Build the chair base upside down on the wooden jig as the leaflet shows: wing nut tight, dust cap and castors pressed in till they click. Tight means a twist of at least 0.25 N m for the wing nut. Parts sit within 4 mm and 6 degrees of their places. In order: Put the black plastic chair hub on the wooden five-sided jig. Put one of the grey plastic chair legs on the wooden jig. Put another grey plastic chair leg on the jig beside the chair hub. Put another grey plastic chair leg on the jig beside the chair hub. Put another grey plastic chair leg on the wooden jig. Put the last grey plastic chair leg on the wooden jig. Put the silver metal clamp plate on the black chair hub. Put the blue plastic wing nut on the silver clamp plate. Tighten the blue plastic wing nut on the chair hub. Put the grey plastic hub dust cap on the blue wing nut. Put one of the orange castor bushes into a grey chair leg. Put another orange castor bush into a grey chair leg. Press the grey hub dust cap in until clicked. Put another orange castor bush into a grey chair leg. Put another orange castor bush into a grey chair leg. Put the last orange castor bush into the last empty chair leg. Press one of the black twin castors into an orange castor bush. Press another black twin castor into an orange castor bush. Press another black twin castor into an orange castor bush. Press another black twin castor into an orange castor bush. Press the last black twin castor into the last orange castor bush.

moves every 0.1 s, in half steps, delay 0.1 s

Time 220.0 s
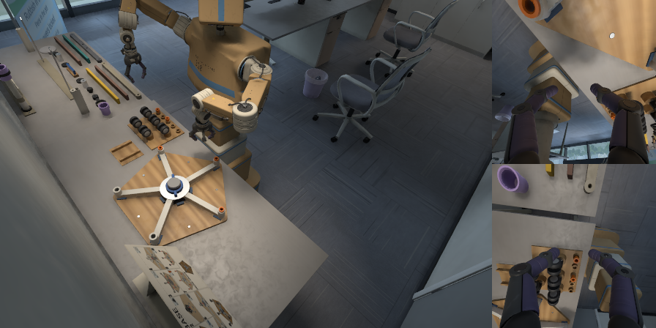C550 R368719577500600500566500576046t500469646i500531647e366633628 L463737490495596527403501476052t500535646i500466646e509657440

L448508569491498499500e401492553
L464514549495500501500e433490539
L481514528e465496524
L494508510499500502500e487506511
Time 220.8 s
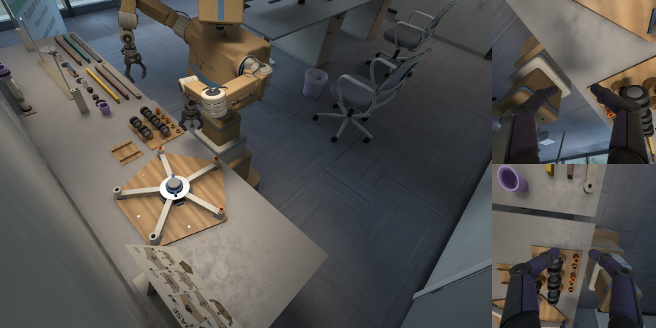C550 R368719577500600500565500576046t500469646i500531647e366633628 L450740507495598520403500475052t500535646i500466646e484655453

hold
hold
L505498499
hold
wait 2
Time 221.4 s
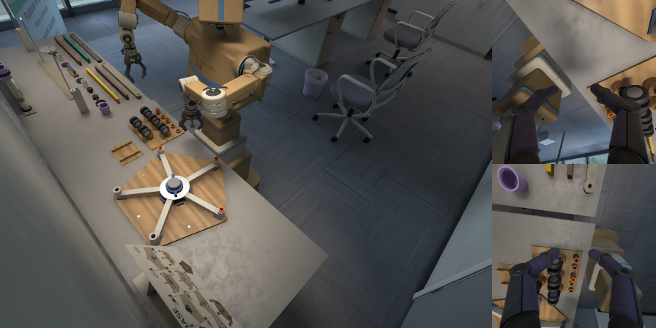C550 R368719577500600500566500576046t500469646i500531647e366633628 L450740507495598520403500476052t500535646i500466646e484655453

B500499498
B499496487
B497492470
L501496503 B496488454
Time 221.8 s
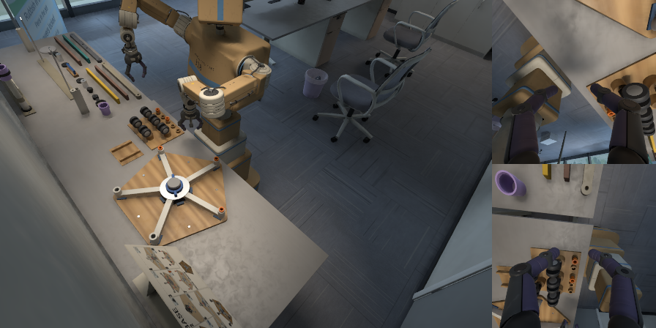C550 R368719581500600500568500574046t500469646i500531647e367633631 L448741508496598520402500478052t500535646i500466646e482655453

B495485444
B495484440
B495486446
B496488456
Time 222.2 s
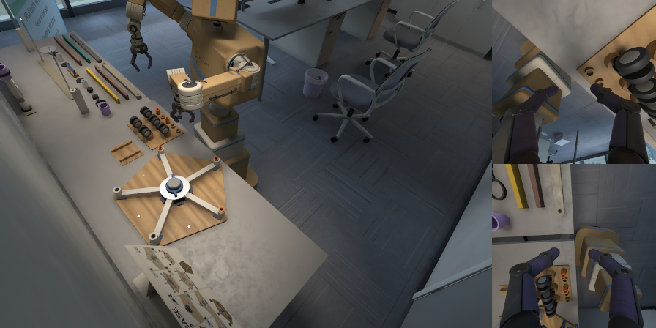C550 R369719608500600500579500561046t500469646i500531647e376633655 L436740522499598520400500495052t500535646i500466646e462655461

B498493473
B500497486
B504497484
B510494469
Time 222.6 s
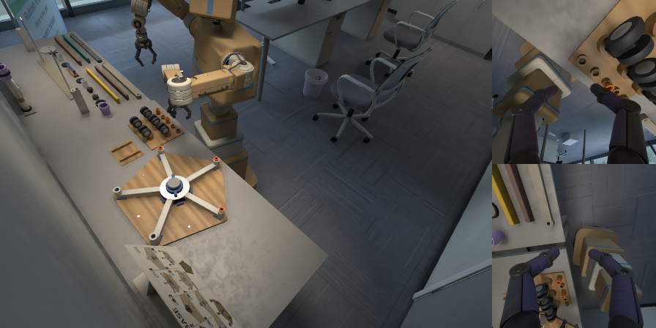C550 R371719618500600500584500555046t500469646i500531647e383632667 L432740528501598520400500503052t500535646i500466646e451655466

B514492454
B516491445
B517490442
B516491446
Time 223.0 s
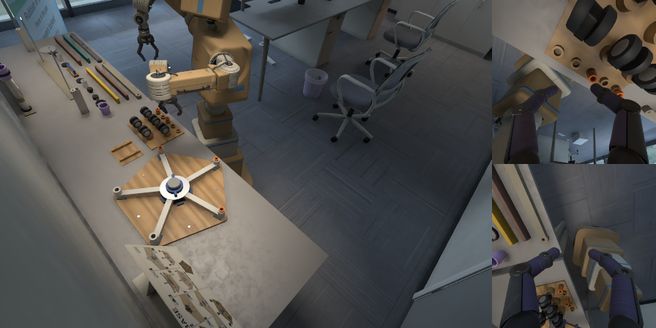C550 R371719635500600500591500542046t500469646i500531647e389633679 L418740536504598520402500517052t500535646i500466646e431655472

B513493459
B508496475
hold
hold
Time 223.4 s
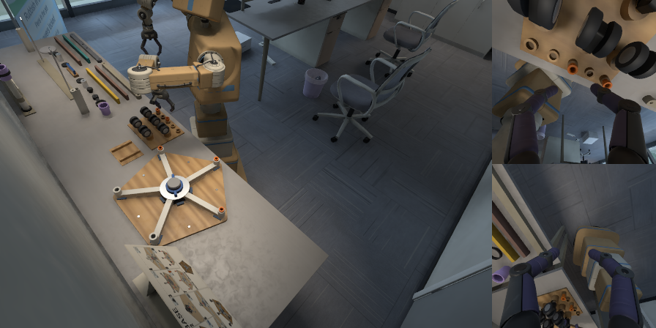C550 R373719646500600500595500532046t500469646i500531647e397633691 L409740544506598519404500528052t500535646i500466646e412655479

hold
hold
hold
hold
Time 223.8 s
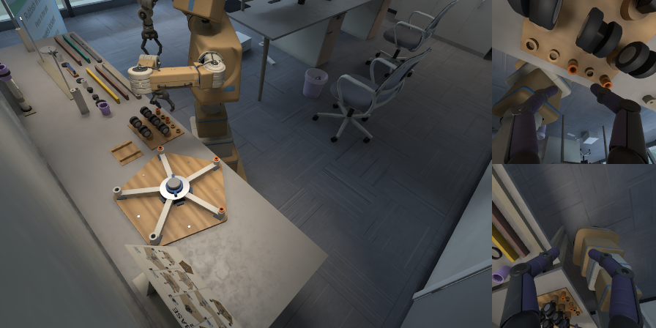C550 R373719646500600500595500532046t500469646i500531647e397633691 L409740543506598520404500528052t500535646i500466646e411655480

hold
L506506494500498500500
L505512491
L504514493502498501500
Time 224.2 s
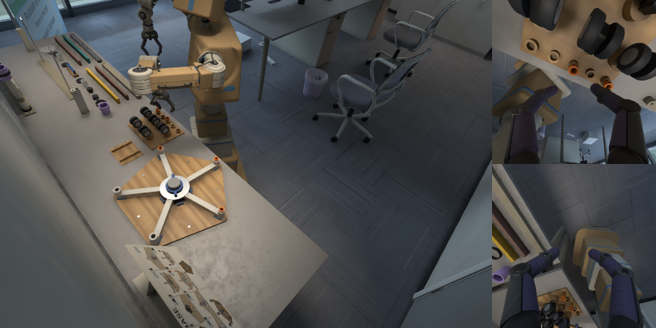C550 R373719646500600500595500532046t500469646i500531647e397633691 L409742543506598520404500527052t500535646i500466646e412656479

L503514495
L504508498
hold
hold
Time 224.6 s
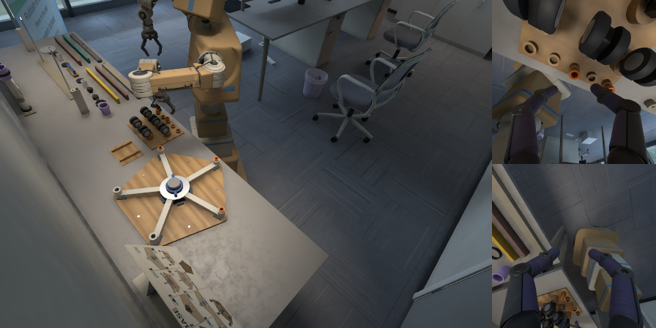C550 R373719646500600500595500532046t500469646i500531647e397633691 L409744542505598520404500526052t500535646i500466646e412658478

L503498499
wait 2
L502512501t500495500i500505500
L501526503
L502536501t500495500i500505500
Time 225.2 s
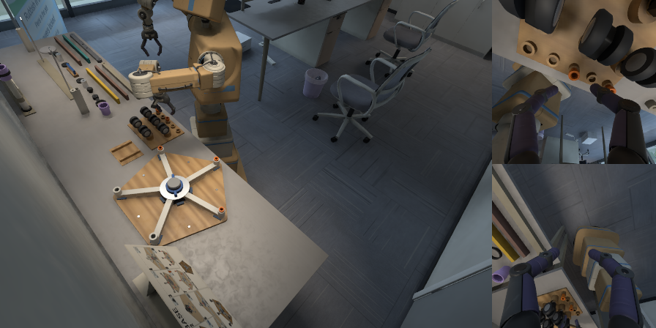C550 R373719646500600500595500532046t500469646i500531647e397633691 L409746543506598520404500526048t500533646i500468647e412659479

L503542499499500502500t500494500i500505500
L504540498t500494500i500505500
L503528499t500494500i500505500
L501514498t500494500i500505500
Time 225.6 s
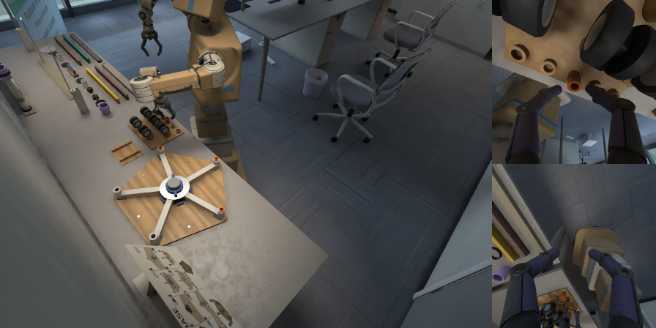C550 R373719646500600500595500532046t500469646i500531647e397633691 L409755543505598520404500526035t500525646i500474647e412666480

Lt500494500i500505500
L503498499500500500500t500494500i500505500
Lt500494500i500505500
Lt500494500i500505500
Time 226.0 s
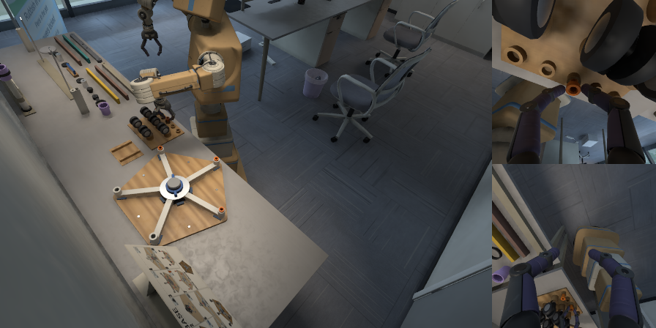C550 R373719646500600500595500532046t500469646i500531647e397633691 L409757543505598520404500527023t500518646i500479647e412667480

Lt500498499i500502499
Lt500496498i500507498
Lt500493496i500512495
L502494497t500492497i500513496
L502476497i500511496
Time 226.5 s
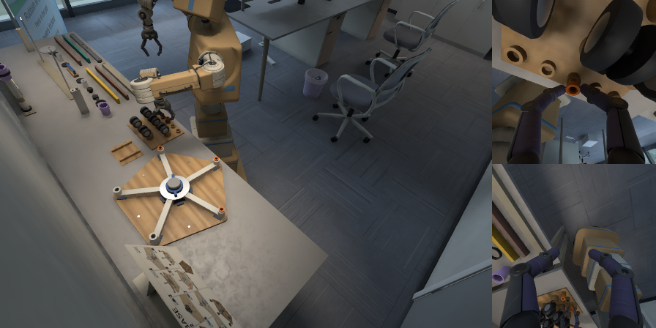C550 R373719646500600500595500532046t500469646i500531647e397633691 L409756543505598520404500527020t500517646i500480646e412667480

L502454497t500493498i500509497
L501428491500496500500t500494498i500508498
L499410478498490499500t500495498i500507498
L492408447495478497500t500496499i500506499
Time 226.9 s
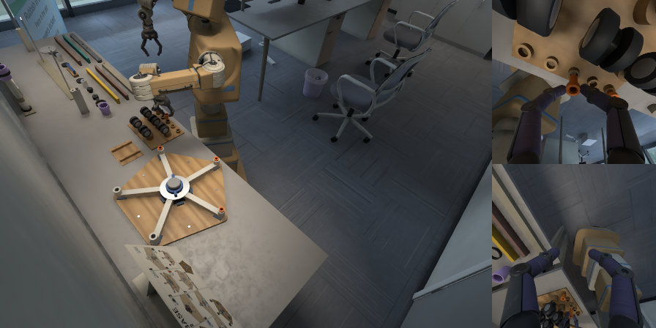C550 R373719646500600500595500532046t500469646i500531647e397633691 L409747542505598520403500525019t500517646i500481646e412661478

L484418416493464496500i500507498e540426436
L482440397493456496500t500495499e554432428
L479456383492448498500t500495498e563452425
L476474379494446499500e564478431
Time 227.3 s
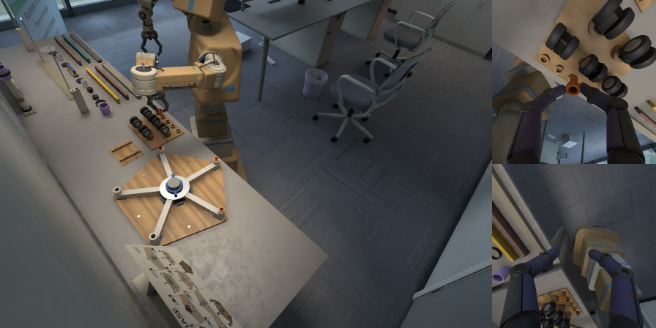C550 R373719646500600500595500532046t500469646i500531647e397633691 L405730525502599517400502501020t500517646i500480647e421645465

L475486376494446499500e565478441
L477494377494446499500e560488449
L477496377496446500500e556500456
L475496374495444501500
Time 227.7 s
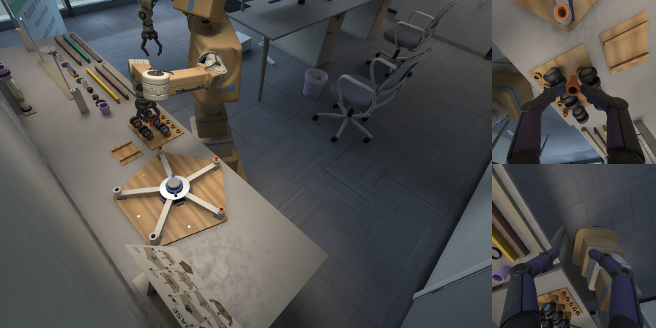C550 R373719646500600500595500532046t500469646i500531647e397633691 L400727502497599513406502466020t500517646i500480647e435641451

L477498377495446501500
L477498377495444504500
L474498375495444504500
L474498378497446505500
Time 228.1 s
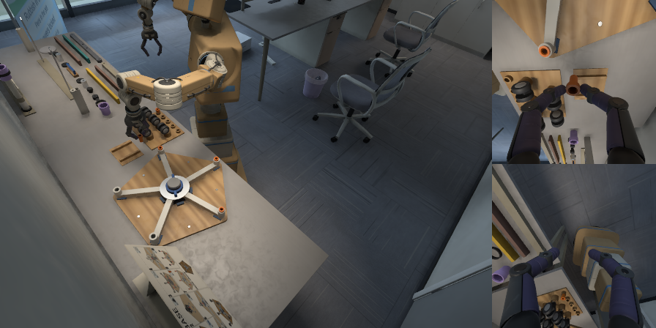C550 R373719646500600500595500532046t500469646i500531647e397633691 L394727471491599508433500426020t500517646i500480647e446643443

L475498376499444506500
L476500379499446506500
L475504376499444506500e485506505
L475510381499446506500
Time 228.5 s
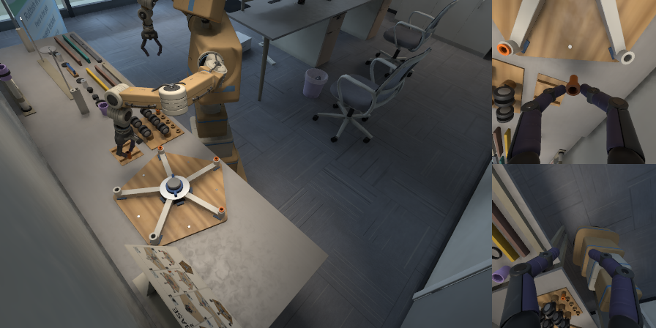C550 R373719646500600500595500532046t500469646i500531647e397633691 L388727444486599504469499405020t500517646i500480647e450646441

L476518388498450508500
L479532409499458506500
L486542434499470506500
L490542462499482506500
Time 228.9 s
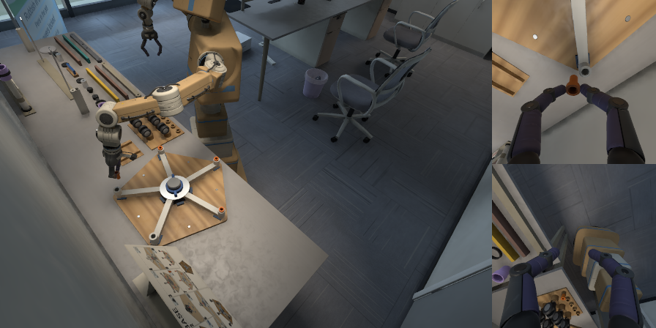C550 R373719646500600500595500532046t500469646i500531647e397633691 L383731422482598499502500400020t500517646i500480647e443650444

L495534485498492503500
L498518499
hold
hold
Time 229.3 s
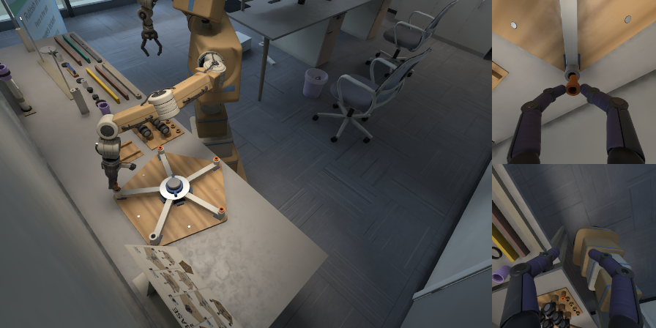C550 R373719646500600500595500532046t500469646i500531647e397633691 L381739414480598497514500401020t500517646i500480647e440656445

hold
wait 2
L502496504
L501496505
hold
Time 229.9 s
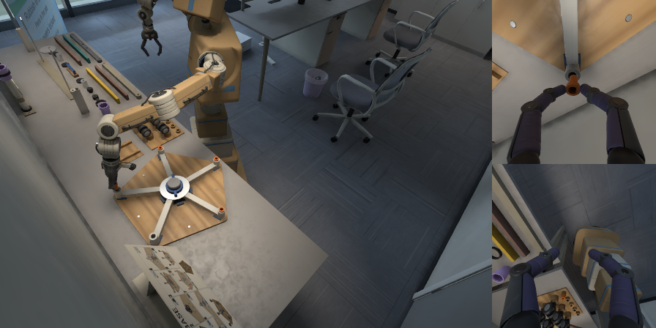C550 R373719646500600500595500532046t500469646i500531647e397633691 L381739414480598497514500401020t500517646i500480647e440656445

L502496504
hold
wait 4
L502500501505500503500
L502504501510502503500
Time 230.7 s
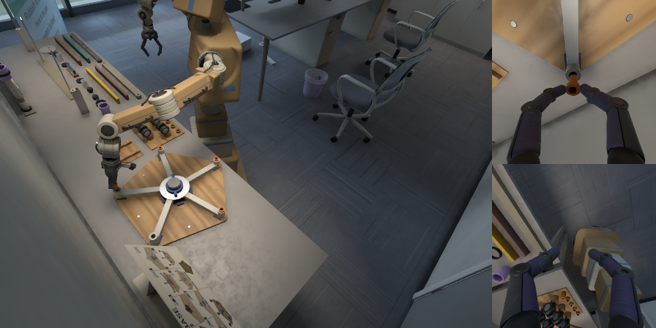C550 R373719646500600500595500532046t500469646i500531647e397633691 L381739414479598497514500401020t500517646i500480647e440656445

L502508501508502502500
L502510501
L503516502
L505520503
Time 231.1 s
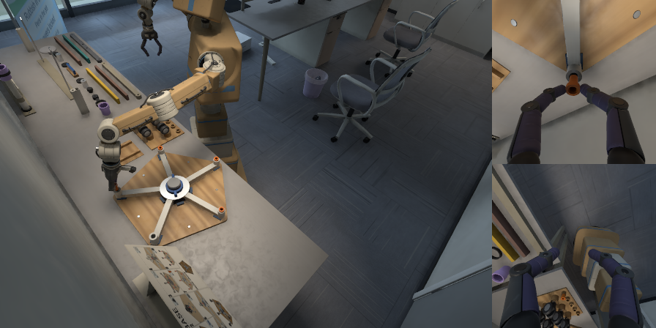C550 R373719646500600500595500532046t500469646i500531647e397633691 L380742414478598502513505401020t500517646i500480647e438658446

L503522502
L502522504
L502518504499500502500
L503512502
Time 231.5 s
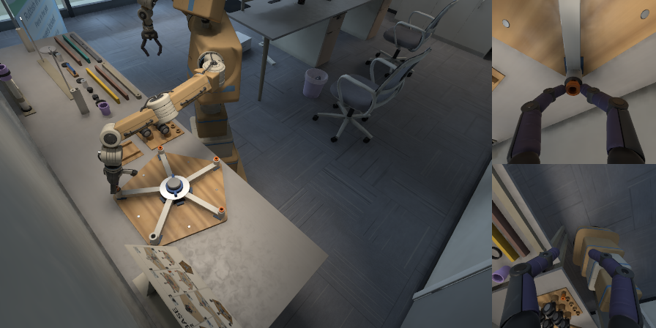C550 R373719646500600500595500532046t500469646i500531647e397633691 L380747414478598502513505401020t500517646i500480647e437661447

L503504502
hold
hold
Lt500497499i500506498
Lt500499500i500502500
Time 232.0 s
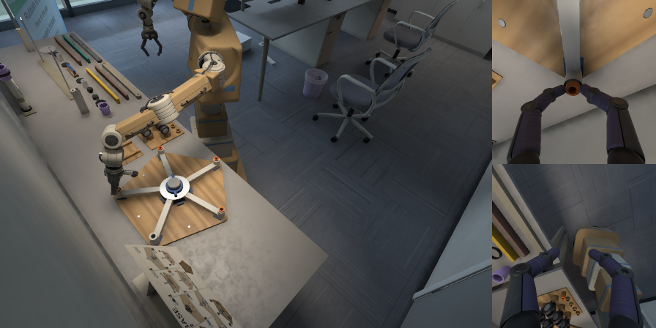C550 R373719646500600500595500532046t500469646i500531647e397633691 L380749414477597502513505401020t500516646i500480647e437663447

Lt500501500i500499500
Lt500503500i500497500
Lt500505500i500495500
Lt500516500i500488499
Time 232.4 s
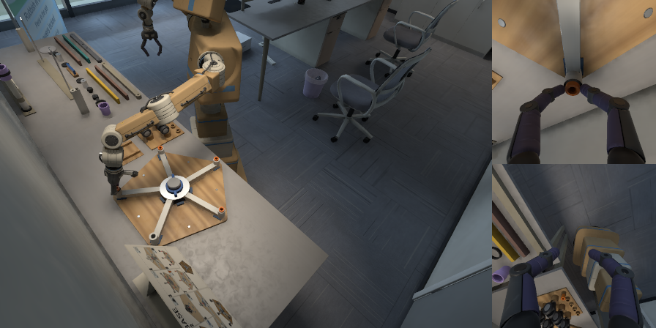C550 R373719646500600500595500532046t500469646i500531647e397633691 L380749414477597502513505401022t500517646i500478647e437663447

Lt500517500i500491500
L502488504t500511500i500495500
L503470506t500502500i500499500
L505454519
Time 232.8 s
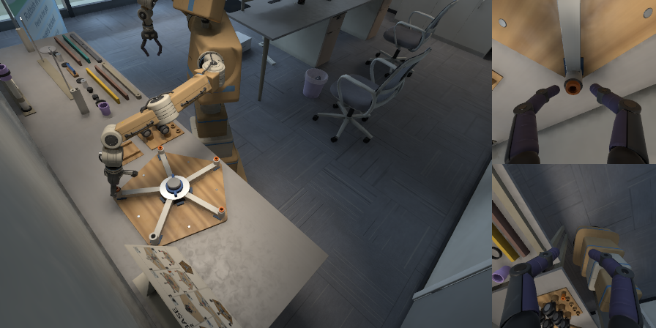C550 R373719646500600500595500532046t500469646i500531647e397633691 L380748414478597502513505401048t500534646i500469647e438662447

L509446552502504501500
L510444585501508503500t500499500
L513456608501508503500
L513466624501510503500
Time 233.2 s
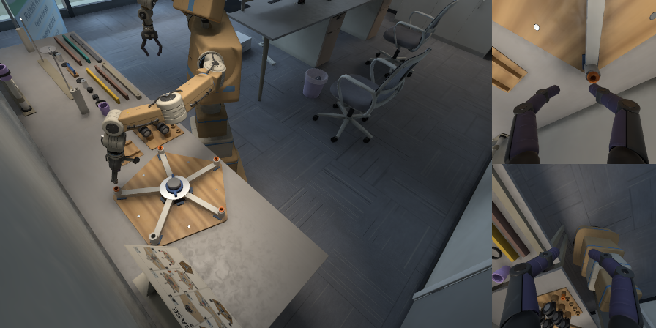C550 R373719646500600500595500532046t500469646i500531647e397633691 L382737427476597502510505401046t500532646i500469646e447655441

L513478628501510503500
L512484633501510505500e504492500
L512488633501512505500
L512490633502512504500
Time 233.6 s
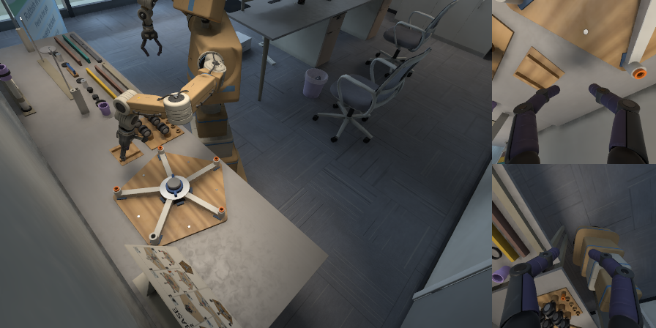C550 R373719646500600500595500532046t500469646i500531647e397633691 L384733455472596503502504400046t500532646i500469646e454653438

L513494631502510504500
L512498630502510504500
L512498633502512504500e435490536
L513498631502512504500
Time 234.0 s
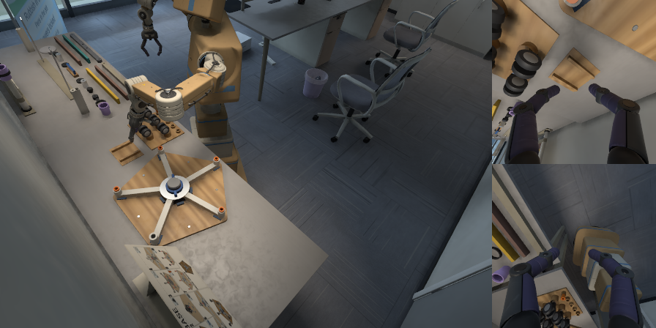C550 R373719646500600500595500532046t500469646i500531647e397633691 L386732483469595505494504400046t500532646i500469646e446653442

L514498629501510503500
L515500632500510504500
L513502631500510504500e410480598
L512504630501510505500e418476612
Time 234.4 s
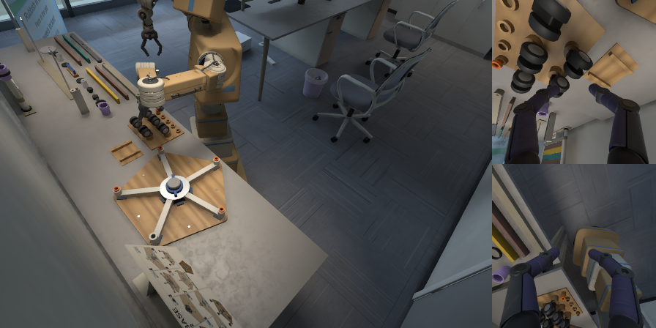C550 R373719646500600500595500532046t500469646i500531647e397633691 L389732512466594507487503401046t500532646i500469646e428651456

L513508631501512505500e428484622
L514510626500512504500e441486635
L513514624499510506500e454494640
L515520613500508504500e471512624
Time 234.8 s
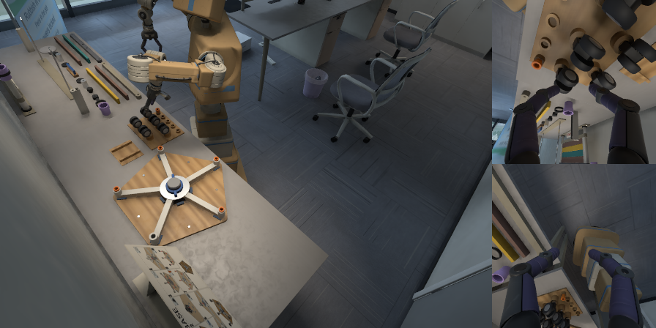C550 R373719646500600500595500532046t500469646i500531647e397633691 L391734540464593509479501402046t500532646i500469646e411645484

L514528599500508504500e482528605
L509532571501506505500e491534574
L506532541502504504500e496528542
L505526519e498524520
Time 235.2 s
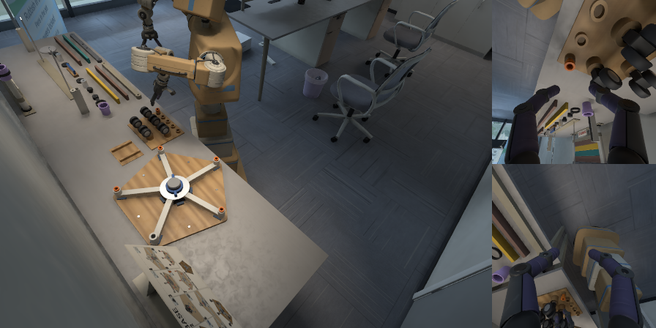C550 R373719646500600500595500532046t500469646i500531647e397633690 L392740559461592510474500403046t500532646i500469646e407650507

L503512506500502500500
hold
hold
hold
hold
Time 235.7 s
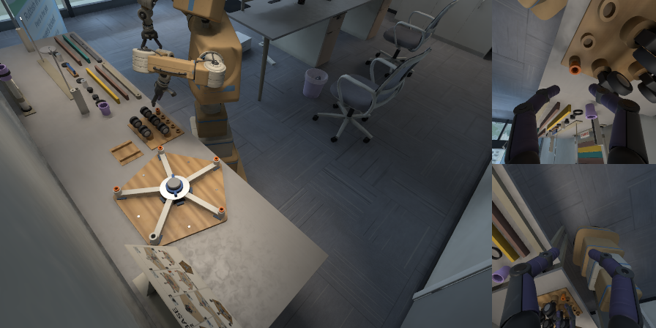C550 R373719646500600500595500532046t500469646i500531647e397633690 L393744561461591511473500404046t500532646i500469646e407653510

L502498497
L503498495
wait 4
L504498498
hold
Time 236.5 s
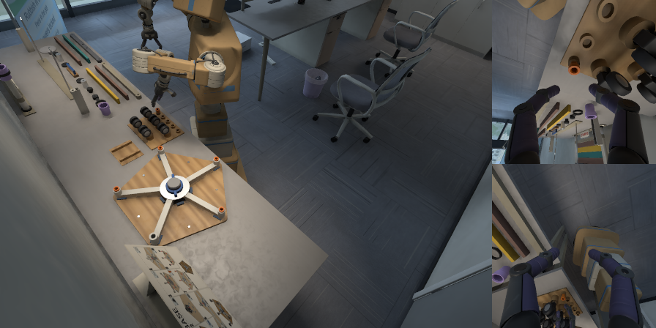C550 R373719646500600500595500532046t500469646i500531647e397633691 L393744561461591511473500404046t500532646i500469646e407653510

hold
hold
L501510498t500496500i500505500
L502526497
L504538498t500496500
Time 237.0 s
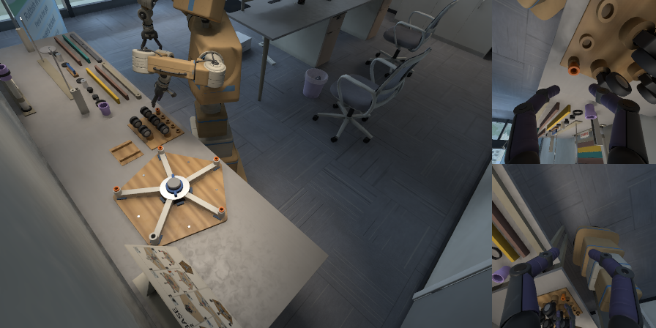C550 R373719646500600500595500532046t500469646i500531647e397633690 L393745561461591511473500404046t500532646i500469646e407654510

L502542497t500496500i500505500
L502536497t500496500i500505500
L503526499t500496500
L503514499t500496500i500505500
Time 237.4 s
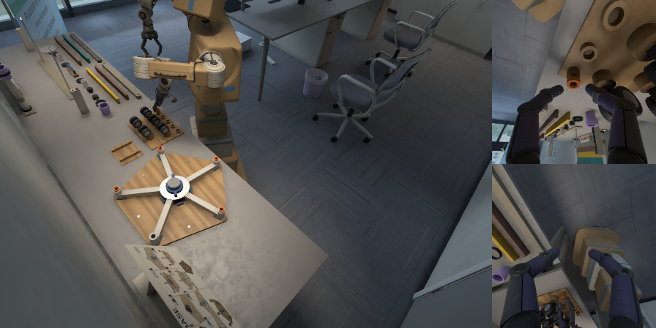C550 R373719646500600500595500532046t500469646i500531647e397633690 L392754560461592511473500404033t500526646i500476646e406661510

Lt500496500i500505500
Lt500496500
Lt500496500i500505500
Lt500496500i500505500
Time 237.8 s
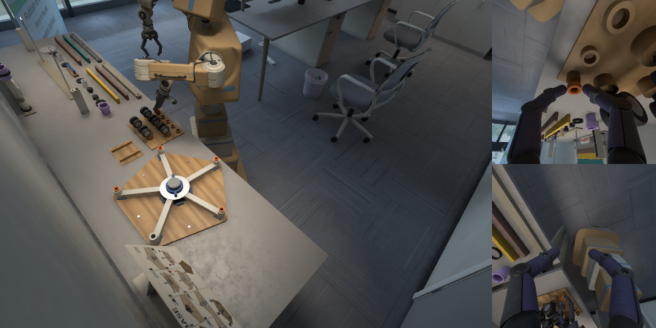C550 R373719646500600500595500532046t500469646i500531647e397633691 L392756560461591511473500404023t500521646i500481646e406663510

Lt500499500i500503499
L503494499t500496498i500508497
L503476499t500494497i500511495
L502452497t500494498i500509497
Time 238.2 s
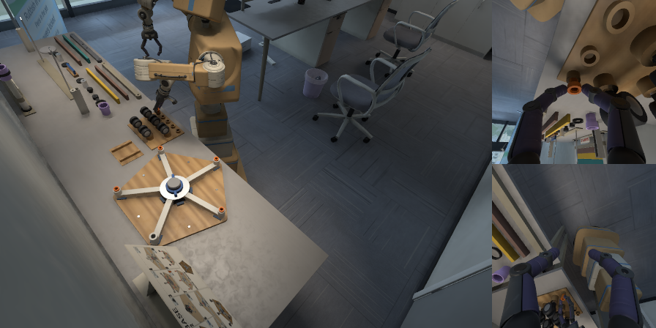C550 R373719646500600500595500532046t500469646i500531647e397633690 L392756560461591511473500404021t500520646i500483647e406663510

L501424491501498498500
L499404478501494498500i500507498e505424473
L491400448502488497500e513410447
L486414417501482494500t500495499i500507498e523408421
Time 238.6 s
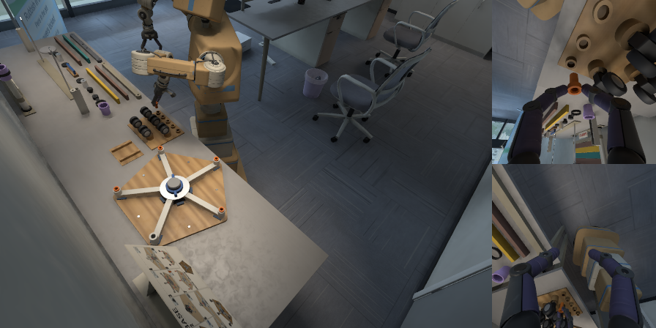C550 R373719646500600500595500532046t500469646i500531647e397633690 L392741558461592511475501403020t500520646i500483646e407651506

L482436392502476492500e532430398
L482460378501472491500
L483482371500470493500i500507498
L488492370500470493500
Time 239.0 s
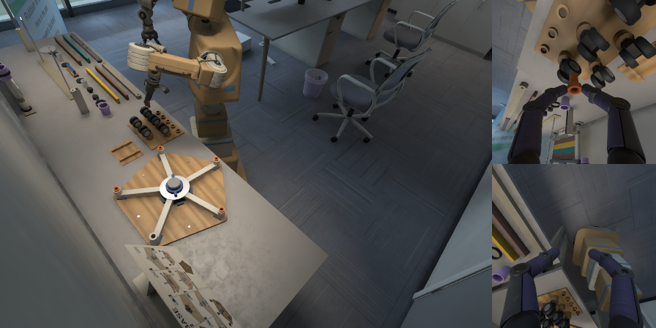C550 R373719646500600500595500532046t500469646i500531647e397633690 L388727536465593506492503400020t500519646i500483646e413636486

L492496368500470493500
L496498370501470494500
L499498367500468496500e563508417
L503498369498468496500e563502433
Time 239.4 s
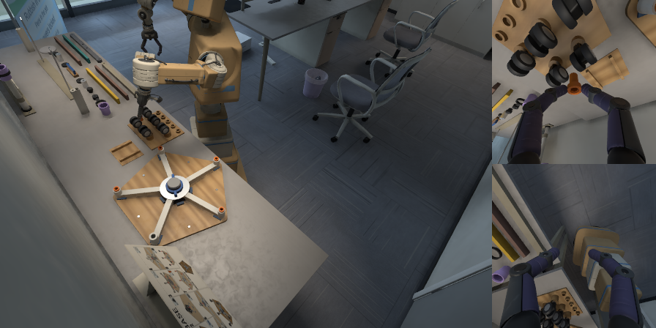C550 R373719646500600500595500532046t500469646i500531647e397633691 L386727507469595499515504401020t500519646i500483647e425638463

L508498372498468496500
L511496372498468496500
L516498370498468496500
L520498372497468498500
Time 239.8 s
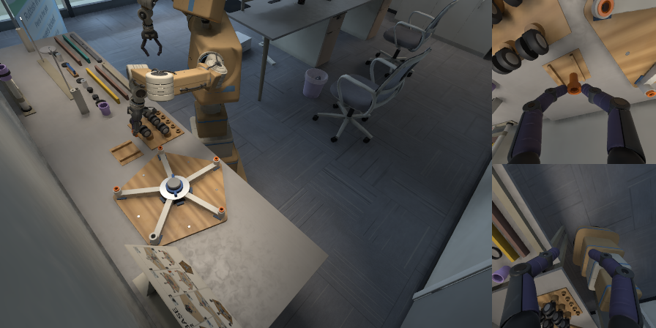C550 R373719646500600500595500532046t500469646i500531647e397633691 L387727478473596492538503408020t500519646i500483647e440640448

L523498374497468498500e552508470
L529496373497468498500
L531496377496470500500
L535498377493468500500
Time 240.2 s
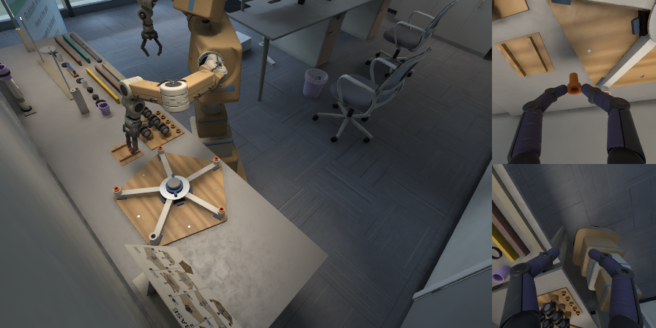C550 R373719646500600500595500532046t500469646i500531647e397633691 L392727450478596485559501419020t500519646i500483647e453643440

L540498377493468500500
L543496377495468501500
L545496380495468501500
L551496379492468502500
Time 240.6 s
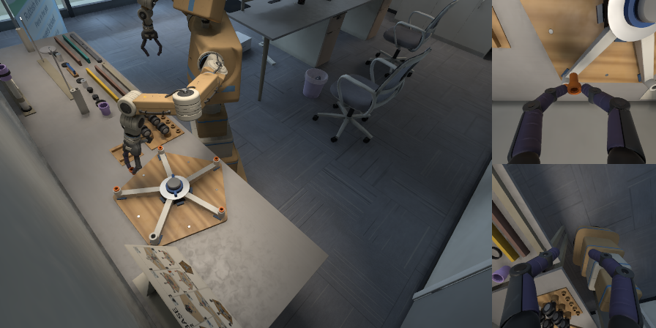C550 R373719646500600500595500532046t500469646i500531647e397633691 L400727422482596478577499436020t500519646i500483647e463647436

L553496383492470502500
L556496385492470502500
L559496388491470504500
L562498388490468506500
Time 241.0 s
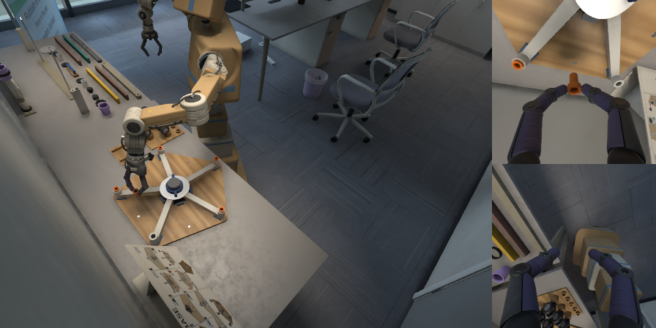C550 R373719646500600500595500532046t500469646i500531647e397633691 L412727396487595471589498455020t500519646i500483647e469650435

L565504390490470506500
L563514398491472504500
L553530418492478502500
L537542441492484502500
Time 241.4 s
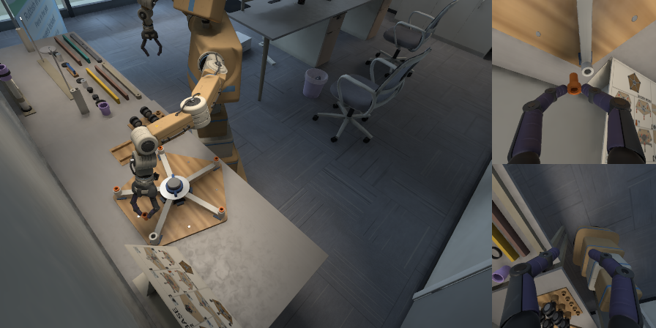C550 R374719646500600500595500532046t500469646i500531647e397633691 L426729371491593464597500477020t500519646i500483647e468653435

L520540470494492503500
L506532490
L500518500
L498504503
